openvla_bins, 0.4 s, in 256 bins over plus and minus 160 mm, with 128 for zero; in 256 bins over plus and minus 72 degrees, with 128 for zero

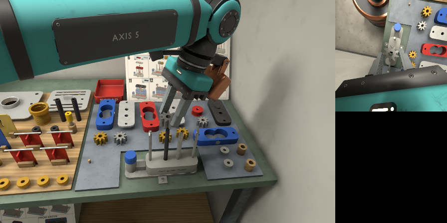R 6 7 503, -34 83 44, -51 -56 66, 40. Camera 512, 5 -78 -63

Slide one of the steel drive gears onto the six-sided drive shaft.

127 143 140 128 128 128 72
